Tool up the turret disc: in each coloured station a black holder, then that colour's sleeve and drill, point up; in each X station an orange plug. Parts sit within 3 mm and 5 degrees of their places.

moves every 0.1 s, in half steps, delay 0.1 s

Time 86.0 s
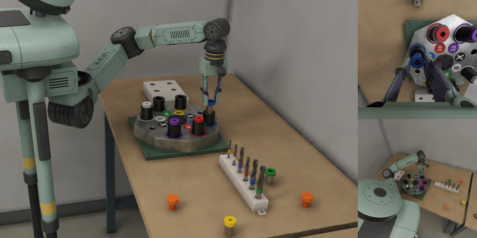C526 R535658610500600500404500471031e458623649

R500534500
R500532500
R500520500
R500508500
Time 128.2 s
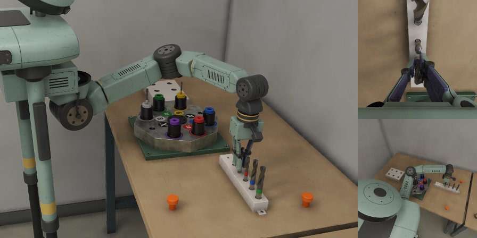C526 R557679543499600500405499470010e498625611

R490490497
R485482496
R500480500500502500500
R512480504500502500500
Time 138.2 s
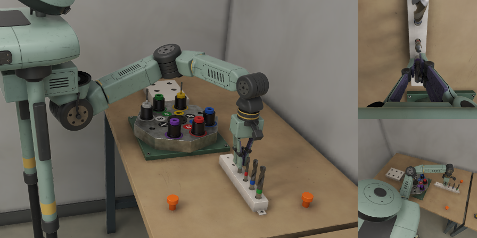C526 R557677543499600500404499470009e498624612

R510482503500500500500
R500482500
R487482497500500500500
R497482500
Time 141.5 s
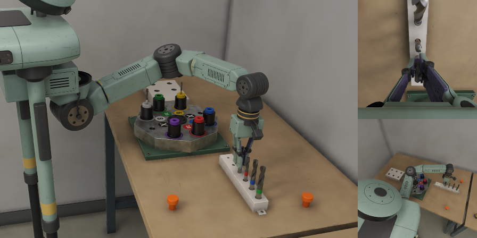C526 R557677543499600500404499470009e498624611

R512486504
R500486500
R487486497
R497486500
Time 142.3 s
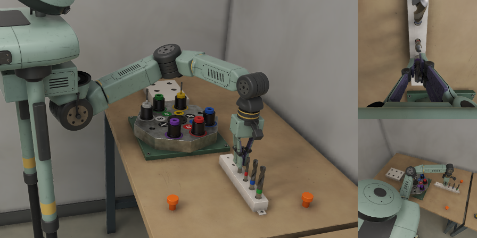C526 R557677543499600500404499471009e498625611

R510486503500500500500
R500486500
R487486497500500500500
R497486500
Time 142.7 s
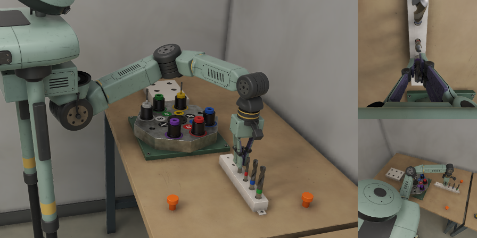C526 R557677543499600500404499471009e498625611

R512486504500500500500
R500486500
R487486497500500500500
R497486500
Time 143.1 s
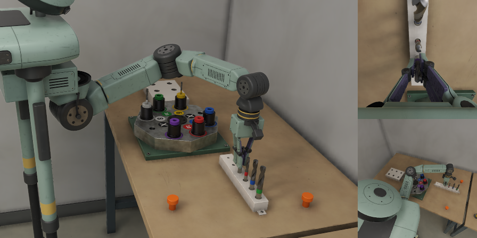C526 R557677543499600500404499471009e498625611

R512486504500500500500
R500486500
R487486497500500500500
R497486500
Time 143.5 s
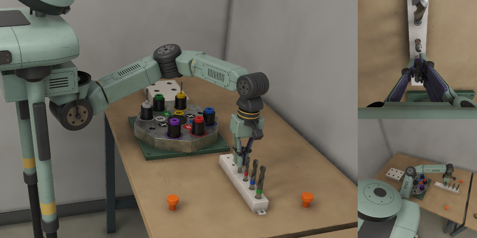C526 R557677543499600500404499471009e498624612

R512486504500500500500
R500486500
R487486497500500500500
R497486500
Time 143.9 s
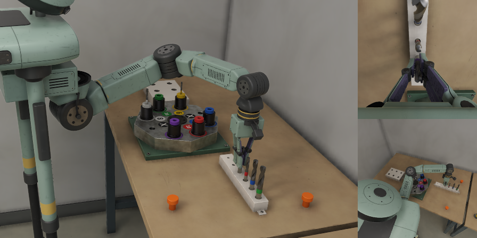C526 R557677543499600500404499471009e498624612

R512486504500500500500
R500486500
R487486497500500500500
R497486500
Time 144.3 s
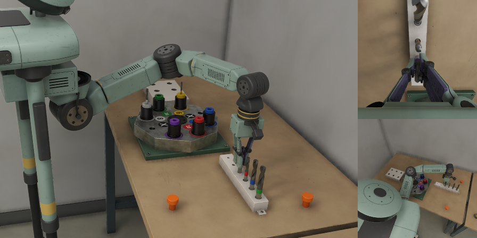C526 R557677543499600500404499471009e498625611

R512486504500500500500
R500486500
R487486497500500500500
R497486500
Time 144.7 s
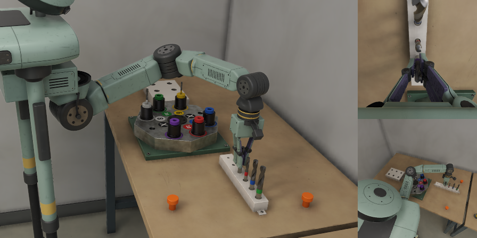C526 R557677543499600500404499471009e498624612

R512486504500500500500
R500486500
R487486497500500500500
R497486500
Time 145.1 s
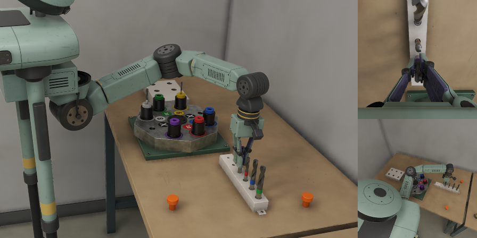C526 R557677543499600500404499471009e498625611

R512486504500500500500
R500486500
R487486497500500500500
R497486500
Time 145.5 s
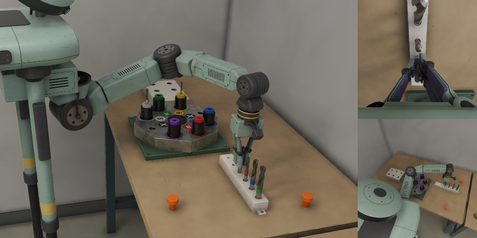C526 R557677543499600500404499471009e498625611

R512486504500500500500
R500486500
R487486497
R497486500
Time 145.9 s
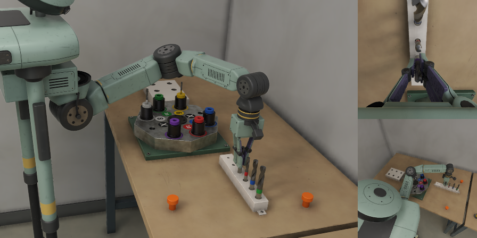C526 R557677543499600500404499471009e498625611

R512486504
R500486500
R487486497500500500500
R497486500
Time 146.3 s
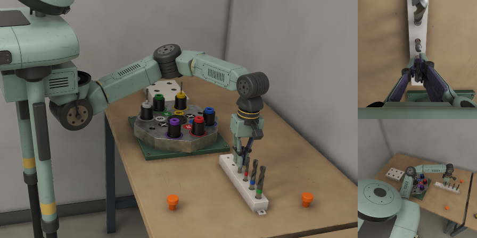C526 R557676543499600500404499471009e498625611

R512486504500500500500
R500486500
R487486497500500500500
R497486500
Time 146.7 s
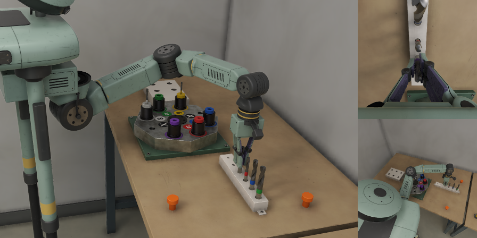C526 R557676543499600500404499471009e498625611

R512486504500500500500
R500486500
R487486497500500500500
R497486500
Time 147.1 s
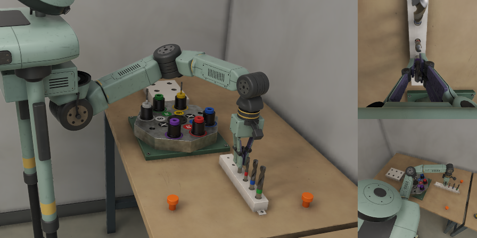C526 R557676543499600500404499471009e498624611

R512486504500500500500
R509486505
R500486500
R497486500
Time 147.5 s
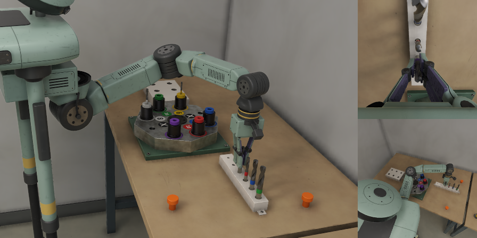C526 R557676543499600500404499471009e498624611

hold
hold
R490486497500500500500
R485484496
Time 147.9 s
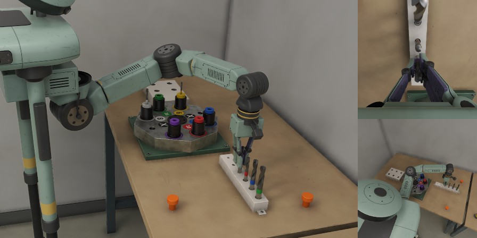C526 R557676543499600500404499471009e498624611

R500484500
R512484504500500500500
R500484500499500502500
R487484497
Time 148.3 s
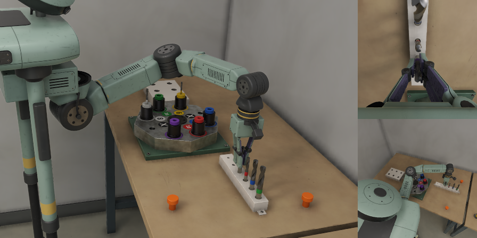C526 R557676543499600500404499471009e498625611

R497484500
R510484503500500500500
R500484500
R487484497500500500500
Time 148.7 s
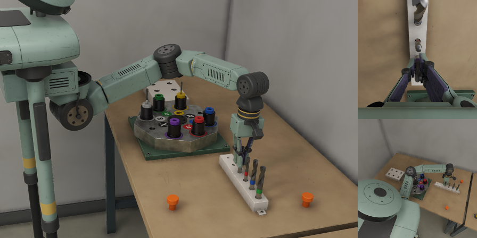C526 R557676543498600500404498471009e498625611

R497484500501500498500
R510484503
R500484500500500500500
R487484497
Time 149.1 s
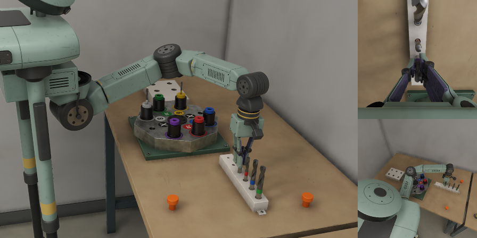C526 R557676543499600500404499471009e498624611

R497484500
R512484504
R500484500
R487484497500500500500
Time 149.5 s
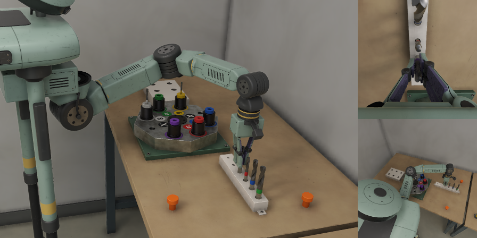C526 R557676543499600500404499471009e498624611

R497484500
R512484504500500500500
R500484500
R487484497500500500500
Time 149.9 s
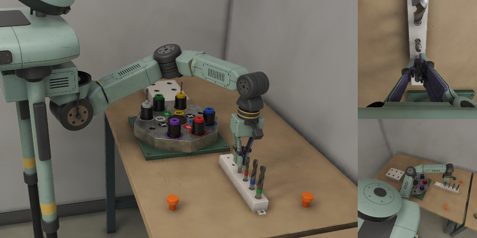C526 R557676543499600500404499471009e498625611

R497484500
R512484504500500500500
R500484500
R487484497
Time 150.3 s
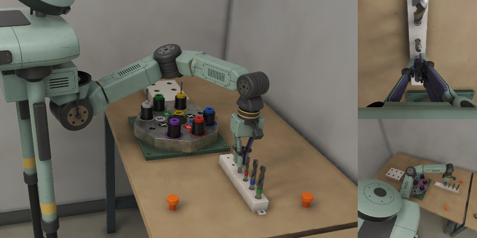C526 R557676543498600500404498471009e498625611

R497484500
R512484504
R500484500
R487484497500500500500
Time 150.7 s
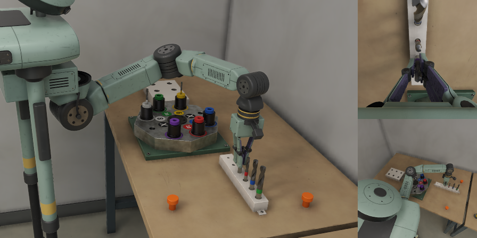C526 R557676543498600500404498471009e498624611

R497484500
R512484504500500500500
R500484500
R487484497
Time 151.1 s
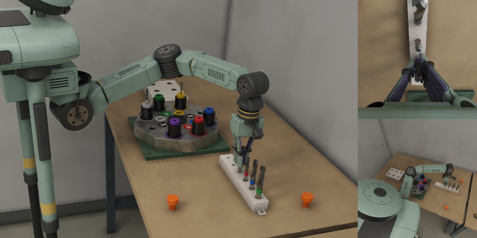C526 R557676543499600500404499471009e498625611

R497484500
R512484504
R500484500
R487484497500500500500
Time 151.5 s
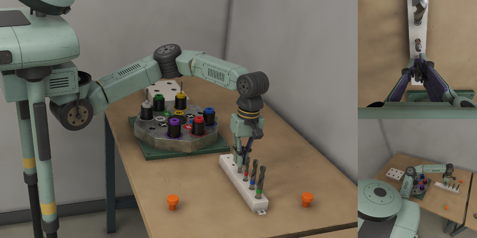C526 R557676543498600500404498471009e498624611

R497484500
R512484504500500500500
R500484500
R487484497500500500500
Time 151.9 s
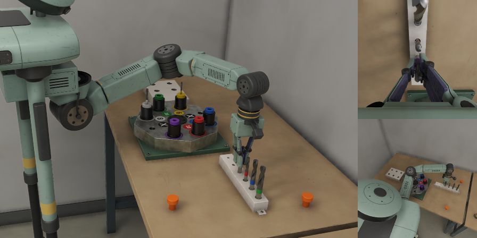C526 R557676543498600500404498471009e498624611

R497484500
R512484504500500500500
R500484500
R487484497
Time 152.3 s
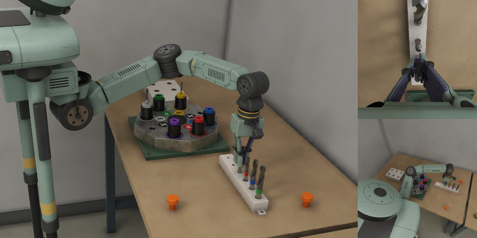C526 R557676543499600500404499471009e498625611

R497484500
R512484504
R500484500
R487484497500500500500
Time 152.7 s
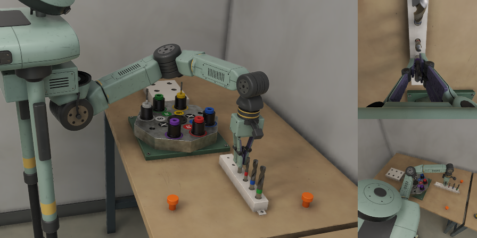C526 R557676543499600500404499471009e498625611

R497484500
R512484504500500500500
R500484500
R487484497500500500500
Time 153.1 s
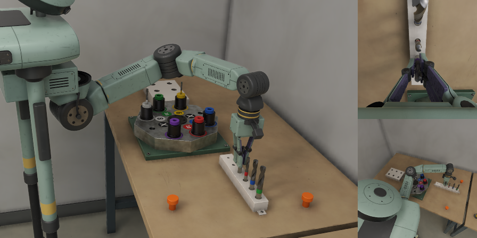C526 R557676543499600500404499471009e498625611

R497484500
R510484503500500500500
R500484500
R487484497
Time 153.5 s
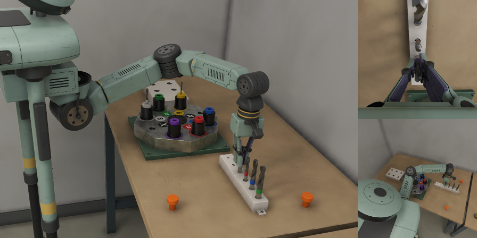C526 R557676543499600500404498471009e498624611

R497484500
R512484504
R509484505
R500484500
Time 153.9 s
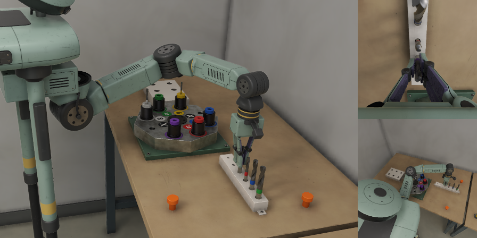C526 R557676543498600500404498471009e498624611

R497484500
hold
hold
R490484497500500500500
R485486496
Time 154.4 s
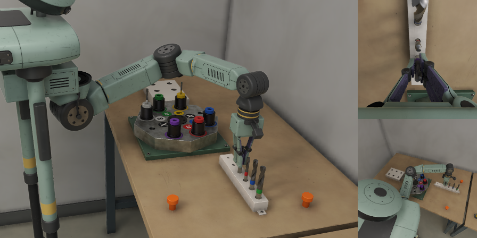C526 R557676543499600500404499471009e498624611

R500486500
R512486504500500500500
R500486500500500500500
R487484497500500500500
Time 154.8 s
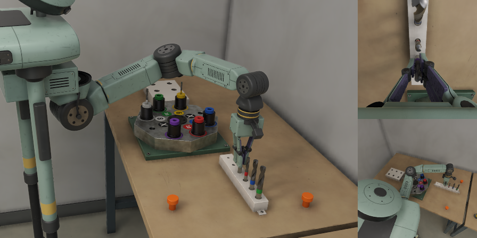C526 R557676543499600500404499471009e498624611

R497486500
R510486503500500500500
R500486500
R487484497500500500500
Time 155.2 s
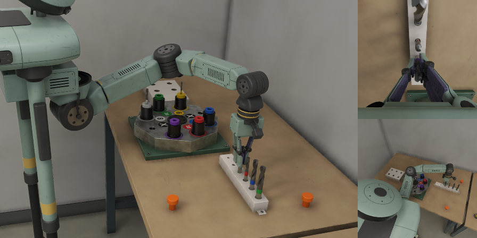C526 R557676543499600500404499471009e498624611

R497484500
R512486504500500500500
R500484500
R487484497500500500500
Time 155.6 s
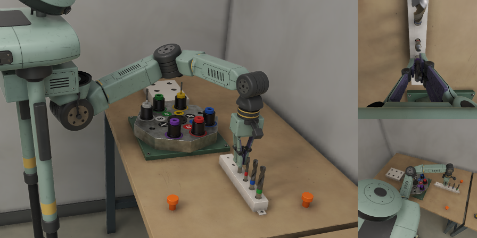C526 R557676543499600500404499471009e498624611

R497484500
R512484504500500500500
R500484500
R487484497500500500500
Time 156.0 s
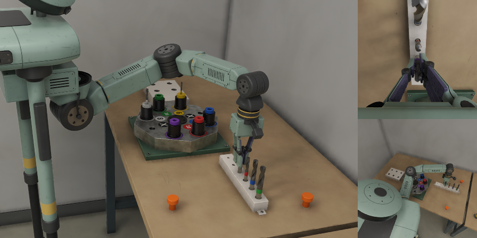C526 R557676543499600500404499471009e498624611

R497484500
R510484503500500500500
R500484500
R487484497500500500500
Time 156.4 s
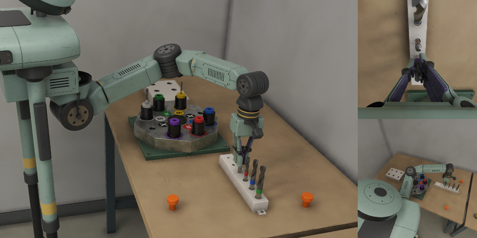C526 R557676543499600500404499471009e498624611

R497484500
R512484504500500500500
R500484500
R487484497
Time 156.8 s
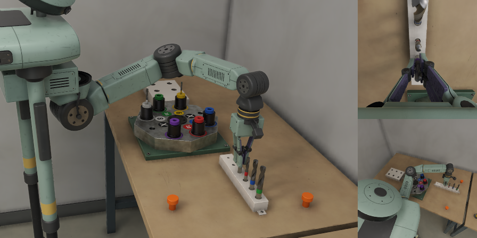C526 R557676543498600500404498471009e498624611

R497484500
R512484504
R500484500
R487484497500500500500
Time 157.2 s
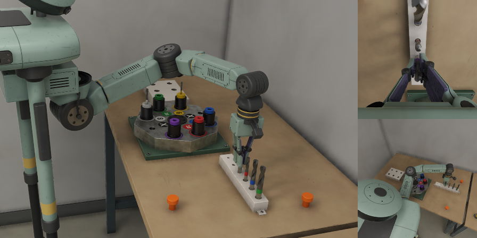C526 R557676543498600500404498471009e498624611

R497484500
R512484504500500500500
R500484500
R487484497500500500500
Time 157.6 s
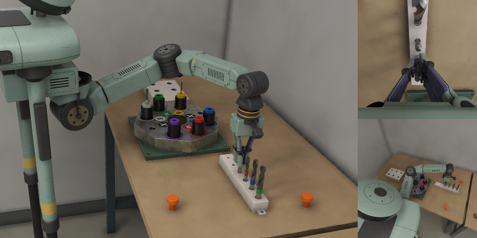C526 R557676543499600500404499471009e498624611

R497484500
R512484504500500500500
R500484500
R487484497
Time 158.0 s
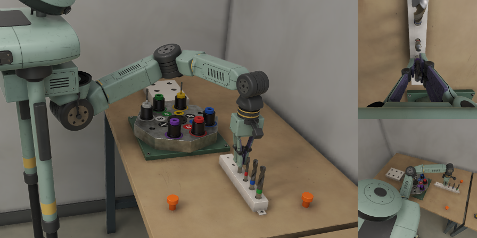C526 R557676543499600500404499471009e498624611

R497484500
R512484504
R500484500
R487484497500500500500
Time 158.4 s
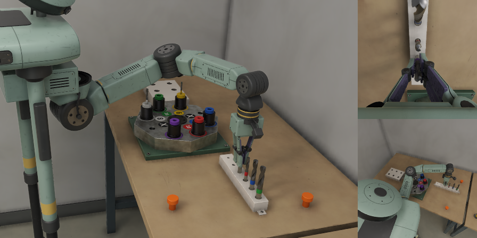C526 R557676543499600500404499471009e498624611

R497484500
R512484504500500500500
R500484500
R487484497500500500500
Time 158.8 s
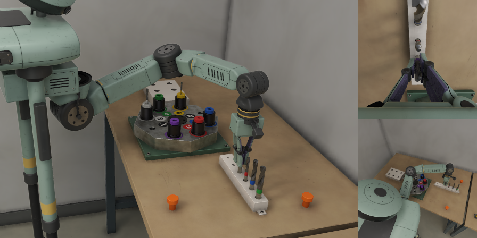C526 R557676543499600500404499471009e498624611

R497484500
R510484503500500500500
R500484500
R487484497500500500500
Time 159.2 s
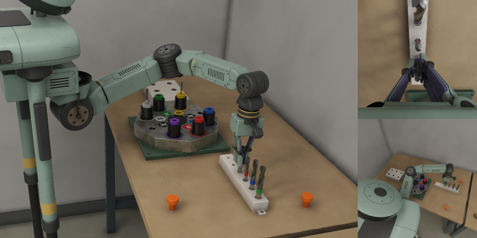C526 R557676543499600500404499471009e498624611

R497484500
R512484504500500500500
R500484500
R487484497
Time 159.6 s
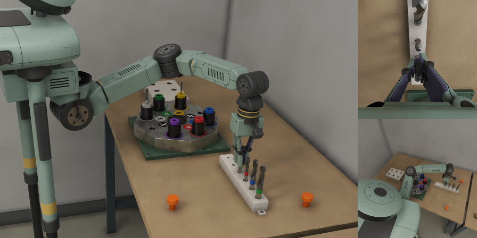C526 R557676543498600500404498471009e498624611

R497484500
R512484504
R500484500
R487484497500500500500
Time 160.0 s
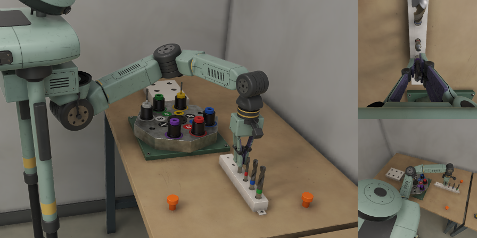C526 R557676543498600500404498471009e498624611

R497484500
R512484504500500500500
R509484505
R500484500
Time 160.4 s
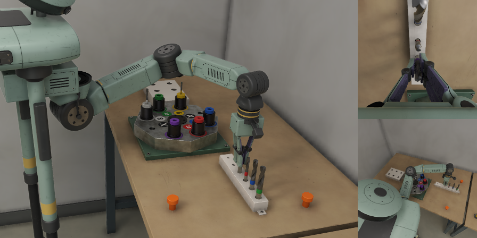C526 R557676543498600500404498471009e498625611

R497484500
hold
hold
R490484497500500500500
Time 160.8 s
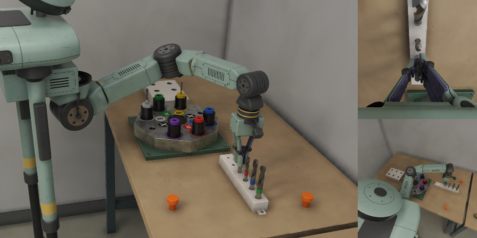C526 R557676543499600500404499471009e498624611

R485484496
R500484500
R512486504
R500484500
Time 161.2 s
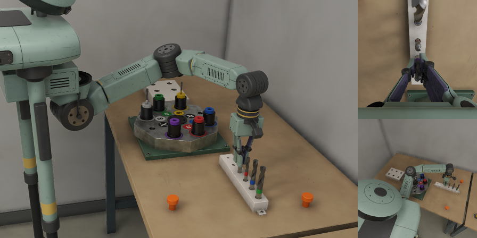C526 R557676543499600500404499471009e498624611

R487484497
R497484500
R510484503500500500500
R500484500
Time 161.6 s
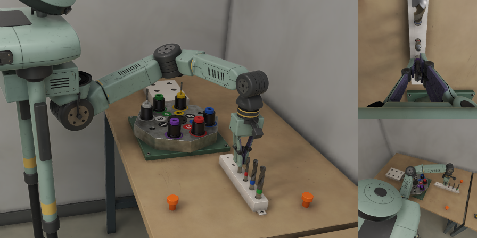C526 R557676543499600500404499471009e498624611

R487484497
R497484500
R512486504
R500484500
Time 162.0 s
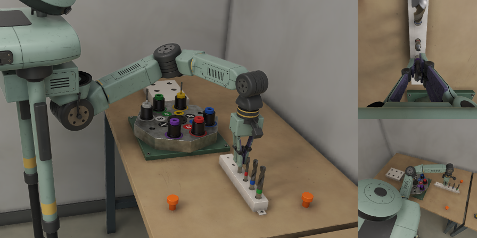C526 R557676543499600500404499471009e498624612

R487484497500500500500
R497484500
R512486504500500500500
R500484500
